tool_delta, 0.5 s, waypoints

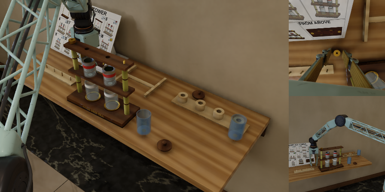R -274 929 1335, 0 100 0, 65 0 -76, 51. Base. Camera 957, 0 63 78, 100 0 0

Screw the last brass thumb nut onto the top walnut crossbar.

R500500500500500500467 B499500500
